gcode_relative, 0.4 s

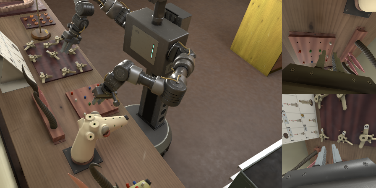R 480 -314 176, 50 -10 -86, -86 -1 -50, 20. L 565 126 153, 19 -39 -90, 93 -22 30, 22. Base. Camera 1166 901 1162, -56 -46 -68, -72 68 13

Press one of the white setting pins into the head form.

T2 G91 G1 X26.6 Y-43.5 Z-60.5 A6.5 B10.4 C2.7 S21.6
